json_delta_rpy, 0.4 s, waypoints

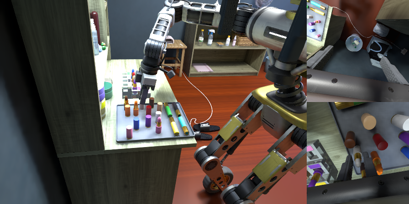R 479 -198 50, 18 -3 -98, 18 98 0, 25. L 460 241 406, 0 0 -100, 0 100 0, 110. Base. Camera 680 458 469, -30 -79 -53, -94 33 5

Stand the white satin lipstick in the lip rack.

{"right": {"position": {"x": -0.3, "y": 0.1, "z": 0.1}, "rotation": {"roll": 0.1, "pitch": 0.1, "yaw": 0.0}, "grip": 0.09}, "left": {"position": {"x": -0.1, "y": -0.1, "z": 0.2}}, "base": {"forward": -0.5, "left": 0.0, "turn_left": 0.0}}
